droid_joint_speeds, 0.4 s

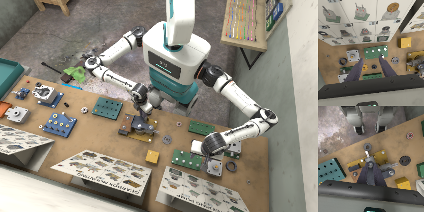R joints 85 15 -85 111 87 -95 -74, 344 -1 114, 0 0 -100, 17 99 0, 20. L joints 96 76 -78 107 96 -106 53, 400 400 212, 0 0 -100, 35 -94 0, 60. Torso joints 399. Base. Camera 674 333 1090, -39 -26 -88, -59 81 2

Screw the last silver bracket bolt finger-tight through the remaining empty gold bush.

[0.01, 0.00, -0.01, 0.00, 0.00, 0.01, -2.18, 0.84, 0.00, 0.00, 0.00, 0.00, 0.00, 0.00, 0.00, 0.53, 0.000, 0.000, 0.000, 0.000]
